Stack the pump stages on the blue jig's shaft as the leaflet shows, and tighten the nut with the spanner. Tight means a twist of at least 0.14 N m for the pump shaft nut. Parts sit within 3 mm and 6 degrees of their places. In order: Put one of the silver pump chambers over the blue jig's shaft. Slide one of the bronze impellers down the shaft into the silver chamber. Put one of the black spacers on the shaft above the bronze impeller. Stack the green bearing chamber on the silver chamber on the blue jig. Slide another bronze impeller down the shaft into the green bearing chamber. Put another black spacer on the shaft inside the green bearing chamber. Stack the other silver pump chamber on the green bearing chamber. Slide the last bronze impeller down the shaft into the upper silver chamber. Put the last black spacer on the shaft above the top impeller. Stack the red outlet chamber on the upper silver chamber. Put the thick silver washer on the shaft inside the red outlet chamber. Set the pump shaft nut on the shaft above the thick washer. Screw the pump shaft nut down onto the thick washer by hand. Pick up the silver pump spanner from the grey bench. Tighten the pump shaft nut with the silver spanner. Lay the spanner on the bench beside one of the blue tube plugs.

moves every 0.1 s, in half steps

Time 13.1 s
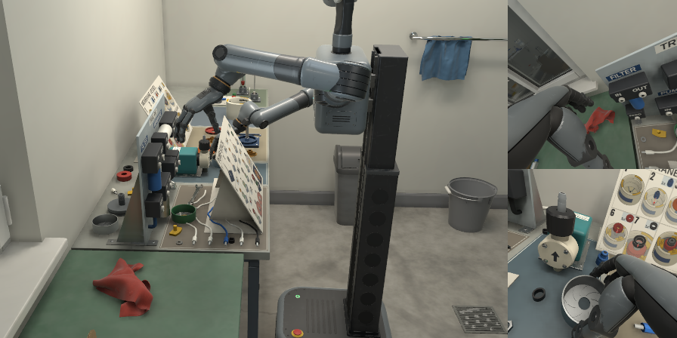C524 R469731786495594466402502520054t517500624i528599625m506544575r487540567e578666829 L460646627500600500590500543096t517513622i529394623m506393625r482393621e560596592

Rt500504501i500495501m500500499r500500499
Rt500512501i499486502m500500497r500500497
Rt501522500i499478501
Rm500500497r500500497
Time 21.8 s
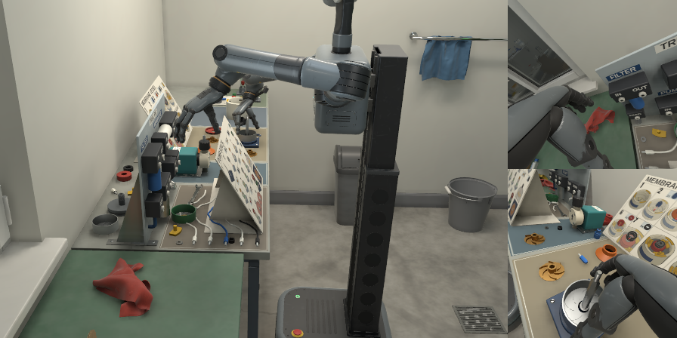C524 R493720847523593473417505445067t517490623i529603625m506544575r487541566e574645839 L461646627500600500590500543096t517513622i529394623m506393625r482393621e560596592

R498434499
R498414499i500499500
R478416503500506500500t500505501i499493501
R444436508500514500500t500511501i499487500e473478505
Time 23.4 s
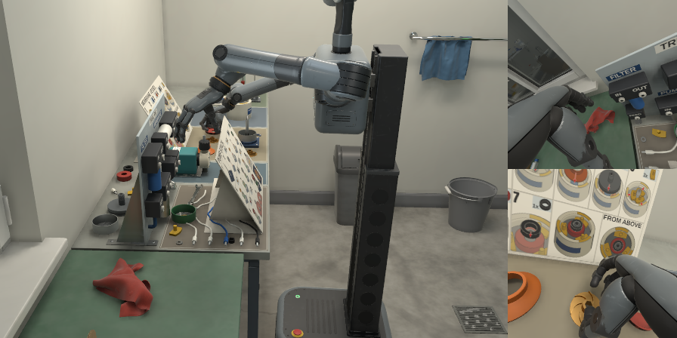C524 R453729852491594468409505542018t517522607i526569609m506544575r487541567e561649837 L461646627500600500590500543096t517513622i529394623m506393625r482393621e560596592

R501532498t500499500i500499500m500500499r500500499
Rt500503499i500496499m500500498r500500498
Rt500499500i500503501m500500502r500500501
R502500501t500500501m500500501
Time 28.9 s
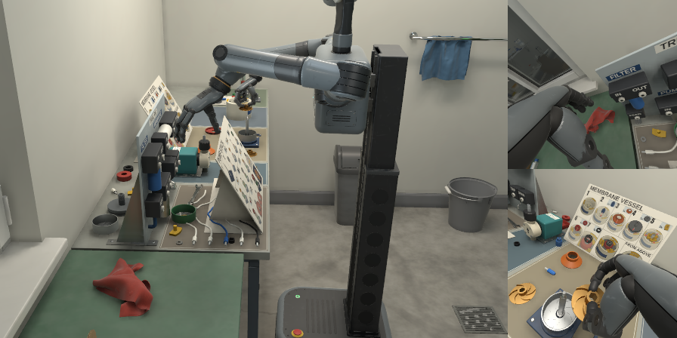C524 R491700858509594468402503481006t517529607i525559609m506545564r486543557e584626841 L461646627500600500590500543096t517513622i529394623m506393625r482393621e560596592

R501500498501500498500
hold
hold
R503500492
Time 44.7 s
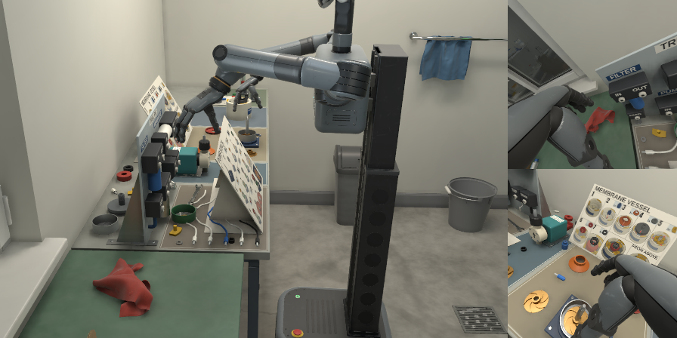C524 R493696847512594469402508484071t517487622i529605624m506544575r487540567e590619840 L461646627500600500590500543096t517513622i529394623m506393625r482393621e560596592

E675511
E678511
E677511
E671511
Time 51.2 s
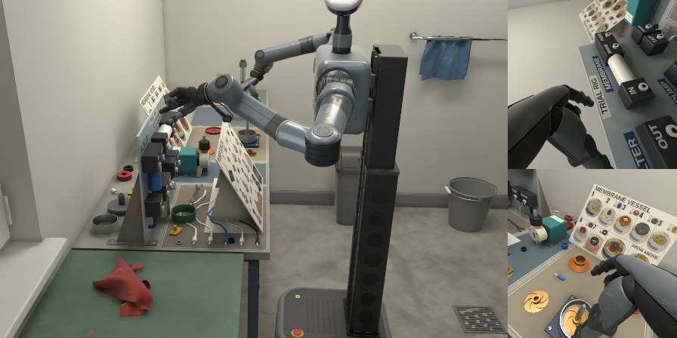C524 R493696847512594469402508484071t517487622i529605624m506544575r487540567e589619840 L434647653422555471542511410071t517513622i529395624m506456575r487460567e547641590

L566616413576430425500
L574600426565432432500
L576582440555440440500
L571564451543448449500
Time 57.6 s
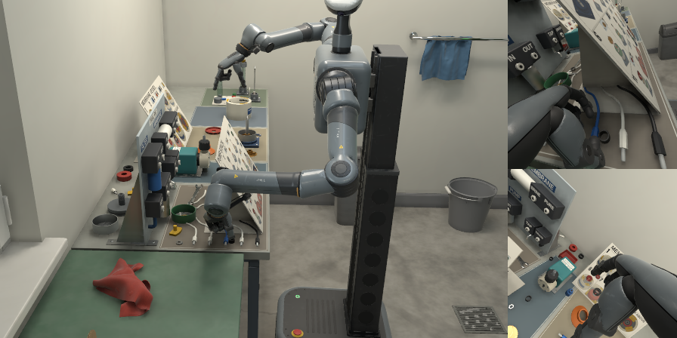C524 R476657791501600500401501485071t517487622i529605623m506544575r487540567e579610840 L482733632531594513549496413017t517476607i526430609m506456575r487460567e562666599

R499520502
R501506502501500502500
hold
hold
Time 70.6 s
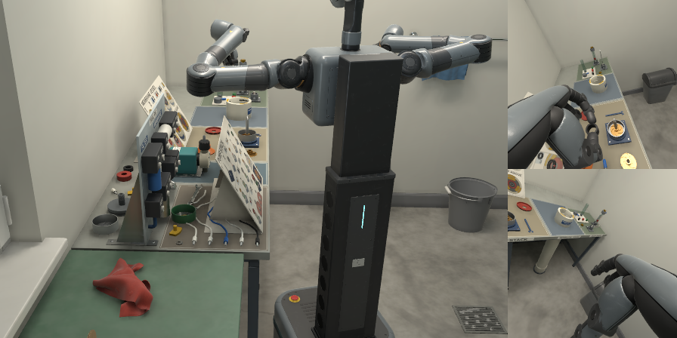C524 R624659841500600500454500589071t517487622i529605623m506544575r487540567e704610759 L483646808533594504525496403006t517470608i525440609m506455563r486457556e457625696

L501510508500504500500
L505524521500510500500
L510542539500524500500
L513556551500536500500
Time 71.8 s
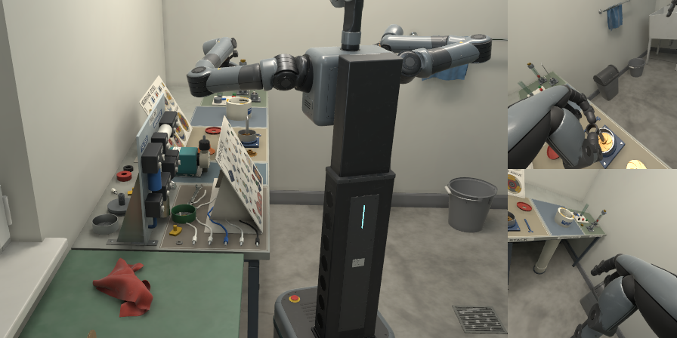C524 R624659842500600500454500589071t517487622i529605623m506544575r487540567e704610759 L488673830529594482458495409006t517470608i525440609m506455563r486457556e456637729

L508532527500530500500
L505518513502518501500
L502506504502508501500
hold
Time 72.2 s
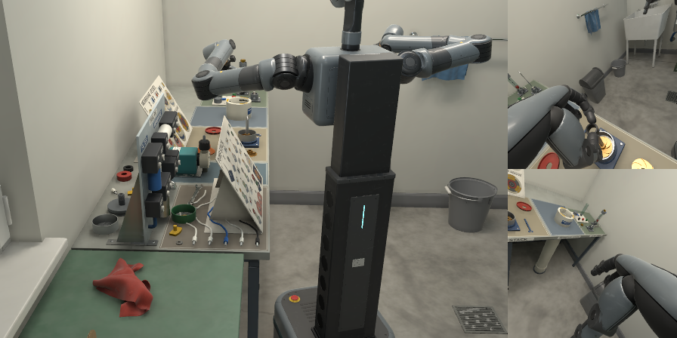C524 R624659841500600500454500589071t517487622i529605623m506544575r487540567e704610759 L489678834525594478444496417006t517470608i525440609m506455563r486457556e458641738

hold
L499500502
L501506506500504500500
L502512511502510501500
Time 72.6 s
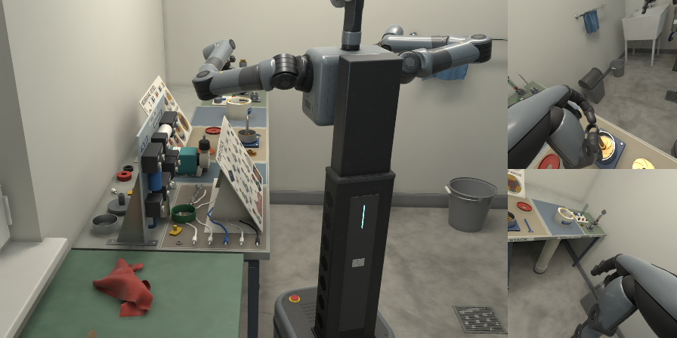C524 R624659841500600500454500589071t517487622i529605623m506544575r487540567e704610759 L489679835525594477442496419006t517470608i525440609m506455563r486457556e459642739

L504524522502520501500
L506538533500530500500
L510554549500538500500
L514566556499542502500t502493498i499508495
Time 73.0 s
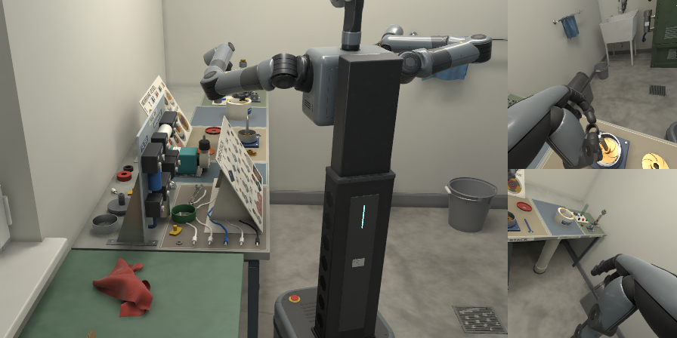C524 R624658841500600500454500589071t517487622i529605623m506544575r487540567e704610759 L490687841520594473427497432006t517470608i525440609m506455563r486457556e465645752

L514566549500536503500
L510558539500526503500
L505542521502514501500
L501526508502504501500
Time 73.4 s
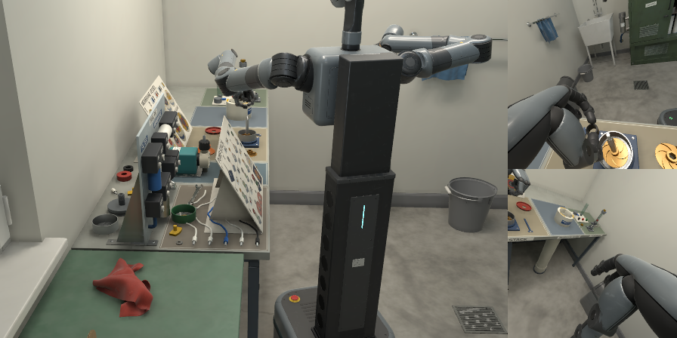C524 R625659842500600500454500589071t517487622i529605623m506544575r487540567e704610759 L492700850514594469414496449006t518471608i525441609m506455563r486457556e478646768

L499514502
hold
hold
hold
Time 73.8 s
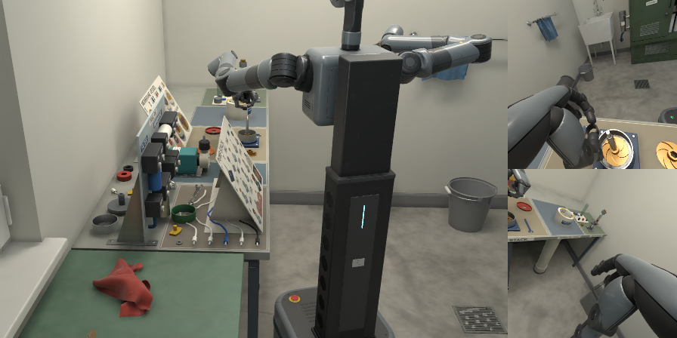C524 R624659841500600500454500589071t517487622i529605623m506544575r487540567e704610759 L492701850514594470414496449006t518471608i525441609m506455563r486457556e478647769

L504502491501500496500
L508506479504500491500
L508514474502500490500
L506520477501500491500
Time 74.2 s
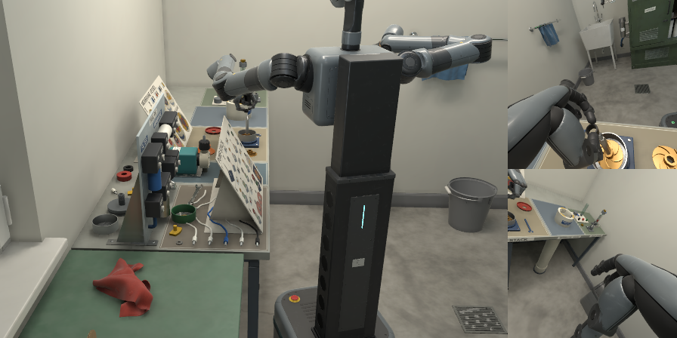C524 R624659841500600500454500589071t517487622i529605623m506544575r487540567e704610759 L494703846519594471414502449006t518471608i525441609m506455563r486457556e476650764

L506524487502500494500
L502526497
L500526500
L500526500
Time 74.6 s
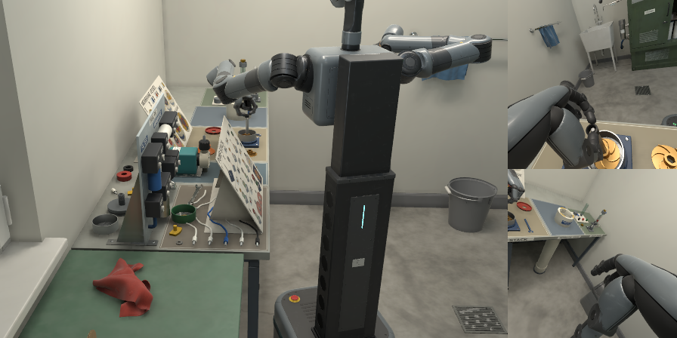C524 R624659842500600500454500589071t517487622i529605623m506544575r487540567e704610759 L495709845521594472414504449006t518471608i525441609m506455563r486457556e476653763

L500530500
L498534499
L500540500
L497548500
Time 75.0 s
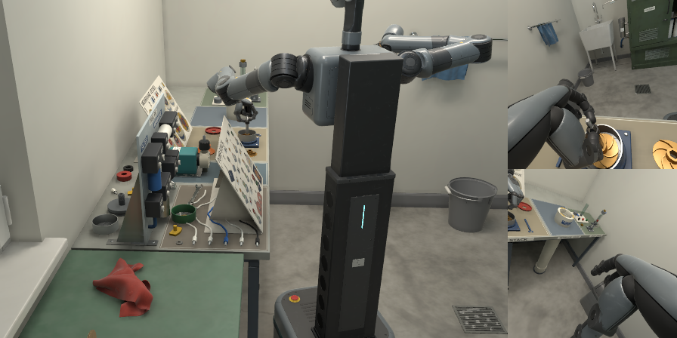C524 R625659841500600500454500589071t517487622i529605623m506544575r487540567e704610759 L495717845521594472414504449006t518470608i525440609m506455563r486457556e479655764

L497548500
L497540500
L498530499
L498520499
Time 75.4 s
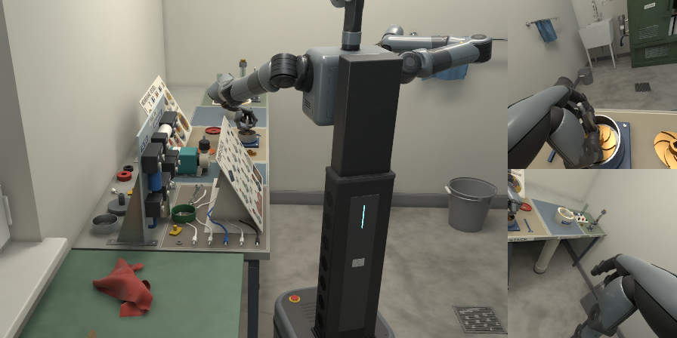C524 R625659841500600500454500589071t517487622i529605623m506544575r487540567e704610759 L495725845521594472414504449006t518470608i525440609m506455563r486457556e483656767

L497516500
L497516500
hold
hold
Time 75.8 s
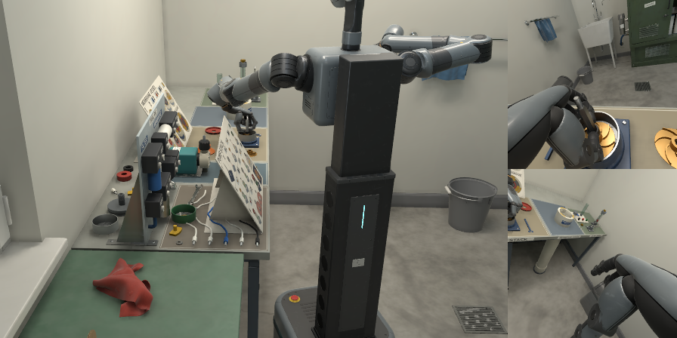C524 R625659841500600500454500589071t517487622i529605623m506544575r487540567e704610759 L495727845521594472414504449006t518470608i525440609m506455563r486457556e484657768

hold
Lt500496499i499504498
Lt500501500i500501500
Li500499500
Lt500502500i500498500
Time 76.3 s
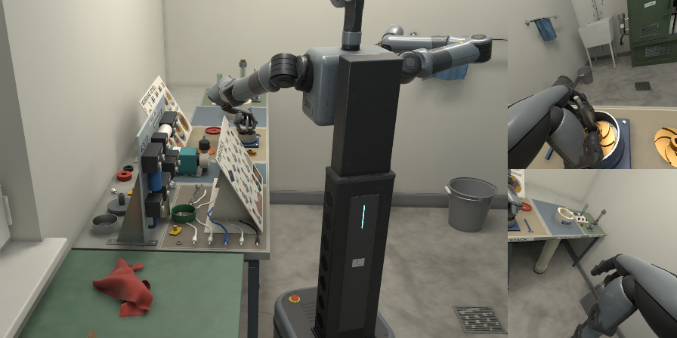C524 R624659841500600500454500589071t517487622i529605623m506544575r487540567e704610759 L495727845521594472414504449007t518471608i525439609m506455563r486457556e484657768

Lt500503500i500497499
Lt500504500i500497500
Lt500503500i500496500m500500501
Lm500501505r500501505
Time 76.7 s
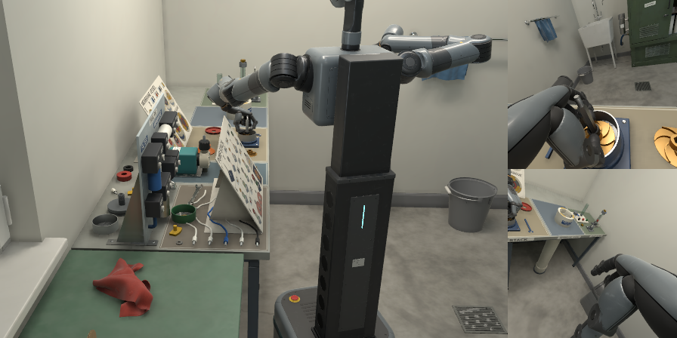C524 R624659841500600500454500589071t517487622i529605623m506544575r487540567e704610759 L494727845521594472414504449012t518474608i525436609m506455563r486457556e484657768

Lt499500500m500500506
Lm500500506r500501505
L500492500m500500506r500501505
L501480498m500500505r500501505e483494490
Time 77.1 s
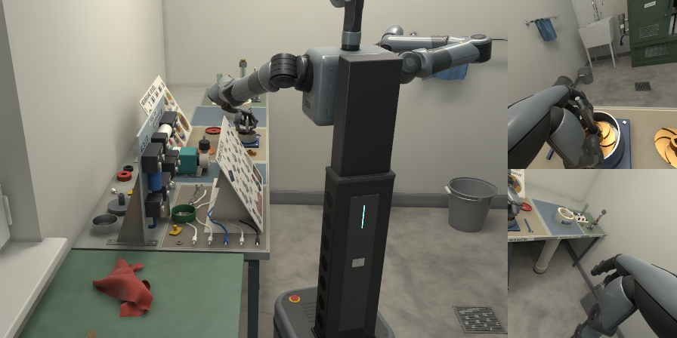C524 R624659842500600500454500589071t517487622i529605623m506544575r487540567e704610759 L495726845521594472414504449012t517474608i526434609m506456571r487459563e484657768

L501466498m500501504r500501504
L500452500
L498436499
L498420499m500500501
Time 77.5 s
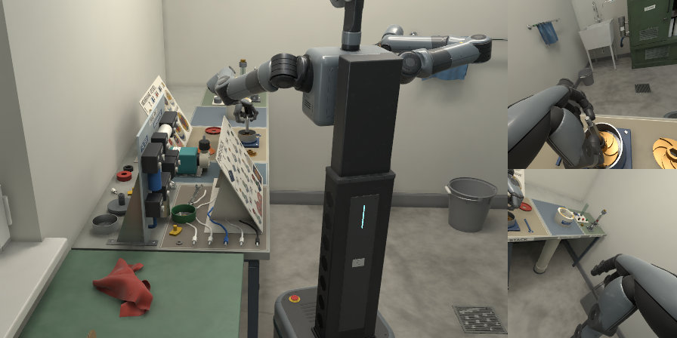C524 R624659841500600500454500589071t517487622i529605623m506544575r487540567e704610759 L495716845521594472414504449012t517474608i526434609m506456574r487459566e478654764

L490416500501498498500
L474422502503496500500
L456432503503494502500
L443436504504490505500e475464490
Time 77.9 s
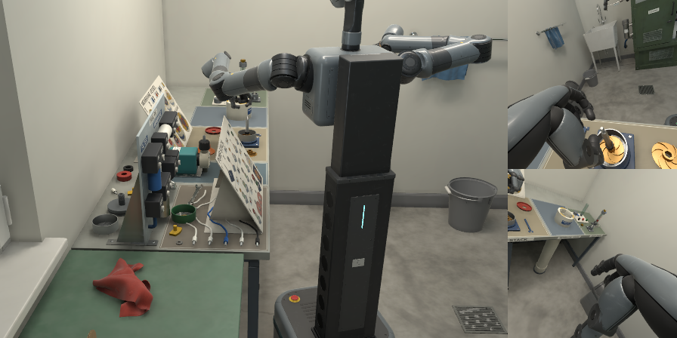C524 R624659841500600500454500589071t517487622i529605623m506544575r487540567e704610759 L489699846520595475416504446012t517474608i526434609m506456575r487459566e473649761

L434434507508486506500
L424426507510482507500
L418420501510478510500
L419414494512474514500
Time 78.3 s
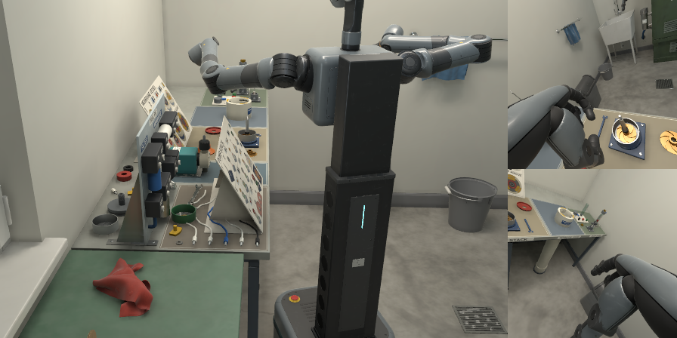C524 R624659842500600500454500589071t517487622i529605623m506544575r487540567e704610759 L473684847518597483424503436012t517474608i526434609m506456575r487459566e467641757

L434410473512474514500
L458410441512474514500
L477412418511474515500e448454375
L490414407510476514500e461438372
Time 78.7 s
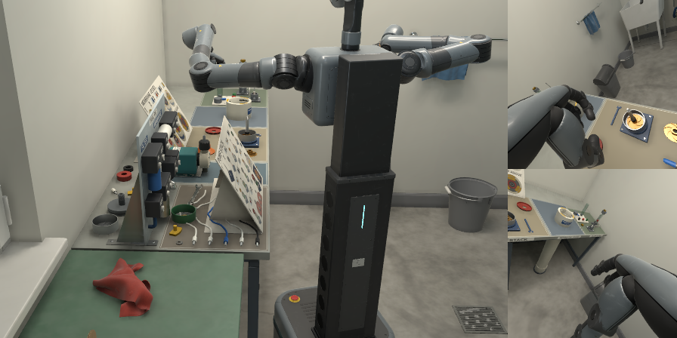C524 R624659842500600500454500589071t517487622i529605623m506544575r487540567e704610759 L461662834507600497440501420012t517474608i526434609m506456575r487459566e456633736

L495420411506480512500e477426381
L497432422504484508500e493424399
L498446440501490506500
L499466460500494503500
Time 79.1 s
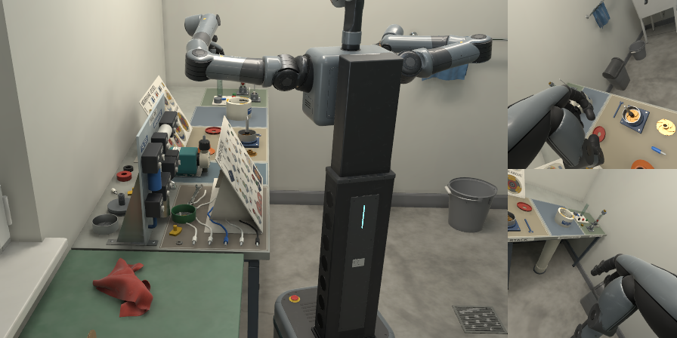C524 R624659841500600500454500589071t517487622i529605623m506544575r487540567e704610759 L460648819500600500449500414012t517474608i526434609m506456575r487459566e454617714

L498482479
hold
hold
hold
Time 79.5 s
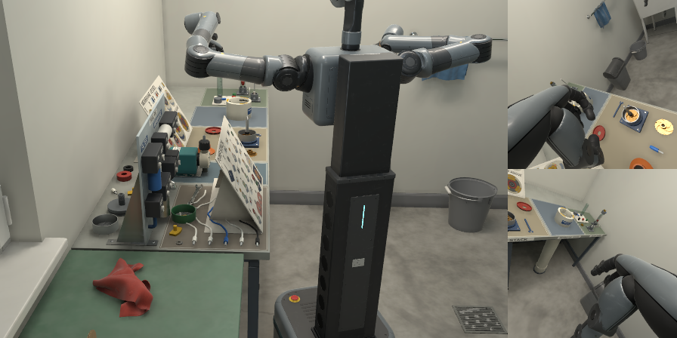C524 R624659841500600500454500589071t517487622i529605623m506544575r487540567e704610759 L460646817500600500449500414012t517474608i526434609m506456575r487459566e455613711

hold
B498500496
B492500483
B483501464
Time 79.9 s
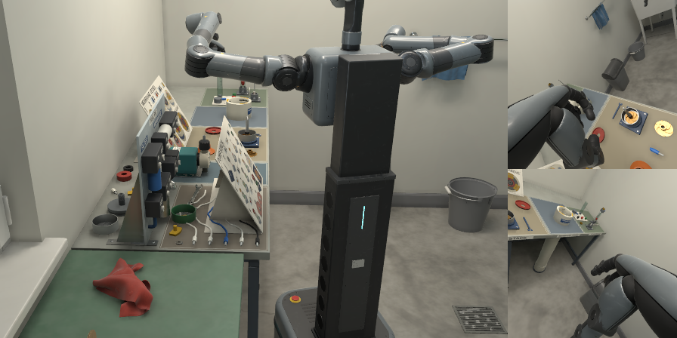C524 R628659839500600499456501590071t517487622i529605623m506544575r487540567e705610756 L463647819501600500447500415012t517474608i526434609m506456575r487459566e455614712

R506498495 L505496496 B475501447
B470502438
B469502437
L501498498 B471502440
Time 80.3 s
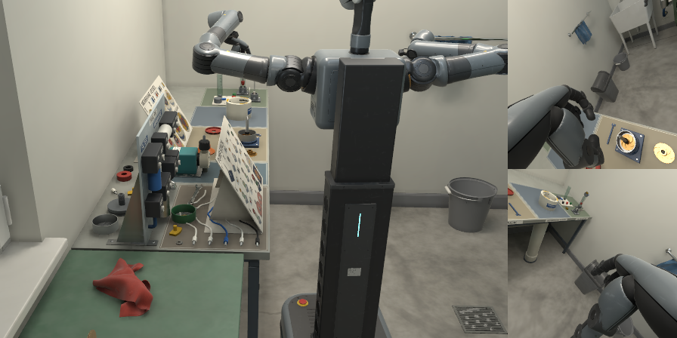C524 R655659814500600500474500597071t517487622i529605623m506544575r487540567e713610722 L489646826500600500432500427012t517474608i526434609m506456575r487459566e459614723

B475501451
B482501465
L494504504 B491500482
R498502506 L497502503 B495500495
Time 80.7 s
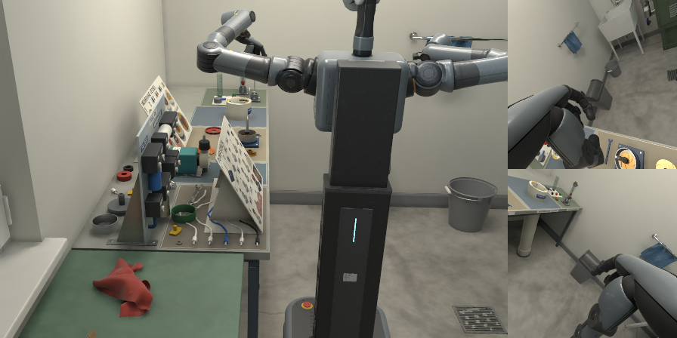C524 R664658801500600500483500599071t517487622i529605623m506544575r487540567e715611699 L500646828500600500425500433012t517474608i526434609m506456575r487459566e463614730

R498502508 L497502503500500500500 B492500501
L497502501 B485500501
B476500500
B467500499
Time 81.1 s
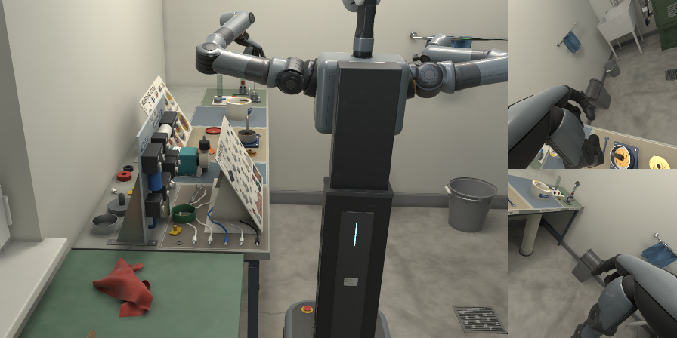C524 R663659795500600499483501598071t517487622i529605623m506544575r487540567e714610693 L499647822500600500426500433012t517474608i526434609m506456575r487459566e462614723

B460500498
B454500497
B448500497
B443500497
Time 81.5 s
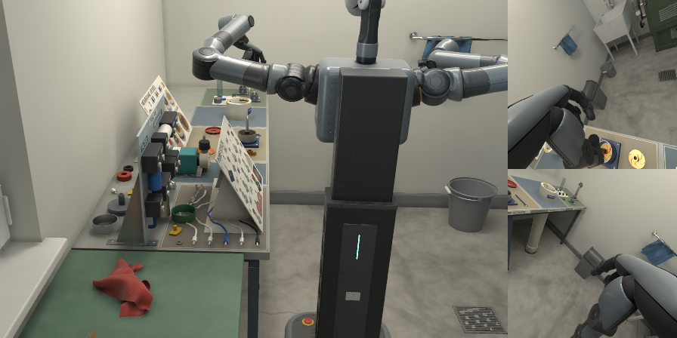C524 R663659773500600499483501599071t517487622i529605623m506544575r487540567e713610673 L499647801500600500425500434012t517474608i526434609m506456575r487459566e461614704

B439500497
B435500497
B432501497
B431501497
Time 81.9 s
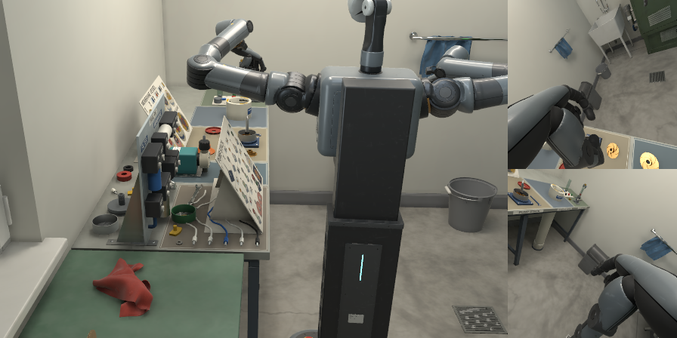C524 R662659743500600500485500599071t517487622i529605623m506544575r487540567e712610643 L499646772500600500424500435012t517474608i526434609m506456575r487459566e460614677

B430500499
B430500500
B431500499
B433500497
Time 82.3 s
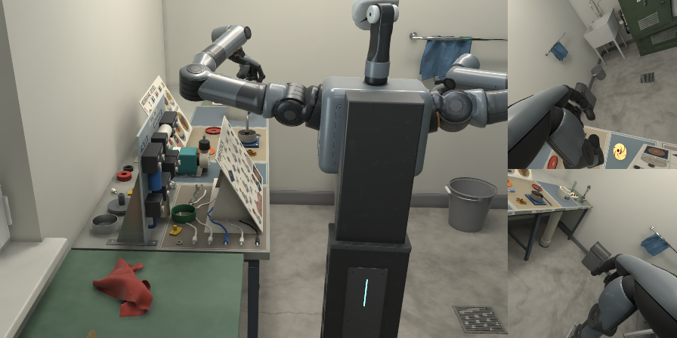C524 R660658712500600500485500599071t517487622i529605623m506544575r487540567e709610612 L497646742500600500424500435012t517474608i526434609m506456575r487459566e458614647

B436500498
B440500497
B445500497
B450500497
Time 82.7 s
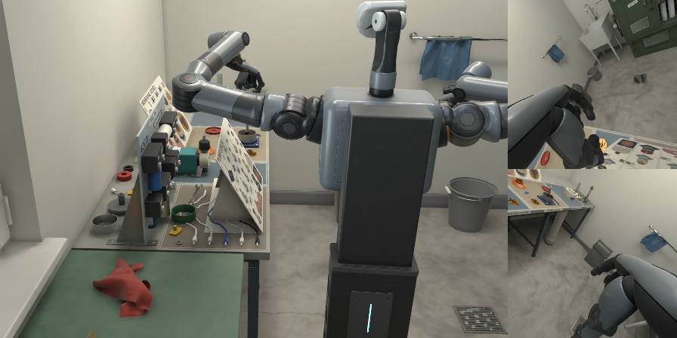C524 R659658688500600500485500599071t517487622i529605623m506544575r487540567e707610585 L496646719500600501424501435012t517474608i526434609m506456575r487459566e456614621

B456500498
B463500499
B470500499
B478500499
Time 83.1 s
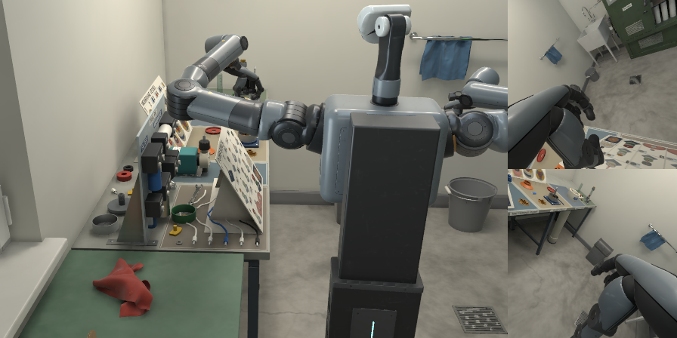C524 R658658670500600500486500599071t517487622i529605623m506544575r487540567e706610567 L495646701500600501423501436012t517474608i526434609m506456575r487459566e454614605

B486500499
hold
hold
hold
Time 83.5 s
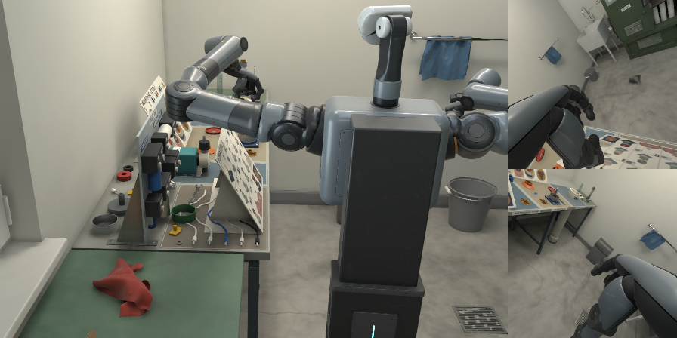C524 R658659668500600500486500599071t517487622i529605623m506544575r487540567e705610563 L495646700500600500423500436012t517474608i526434609m506456575r487459566e454614601

hold
hold
hold
R501502498 L501502498
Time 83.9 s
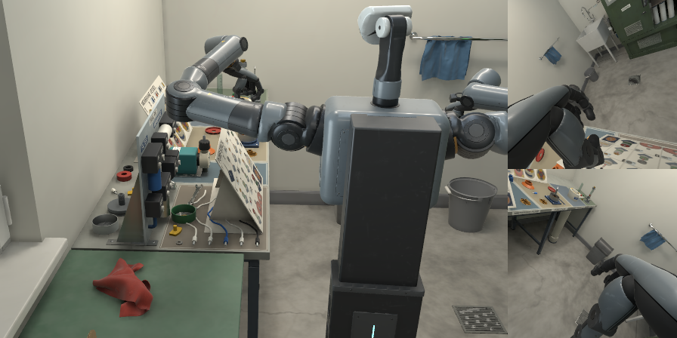C524 R658658668500600500486500599071t517487622i529605623m506544575r487540567e705610564 L495646700500600500423500436012t517474608i526434609m506456575r487459566e454614602

R499514502e500514500 L499514502e500514500
R499530502e500530500 L499530502e500530500
R500542500e500540500 L500542500e500540500
R500550500e500540500 L500550500e499542498
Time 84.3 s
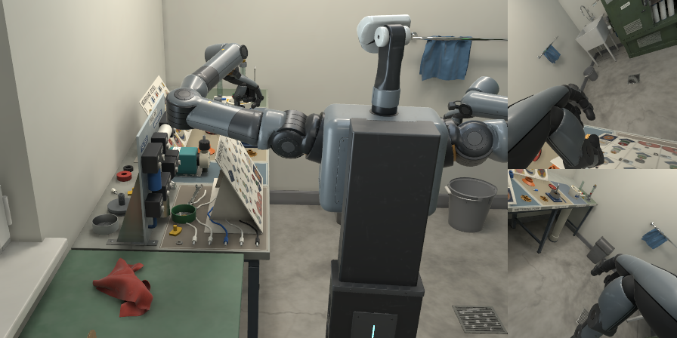C524 R658666668500600500486500599071t517487622i529605623m506544575r487540567e705615564 L495654700500600500423500436012t517474608i526434609m506456575r487459566e454619601

R500548500e500540500 L501550498e500542500
R500544500e500542500 L501544498e500544500
R500540500e500544500 L500538500e500542500
R500540500e500544500 L500540500e500542500
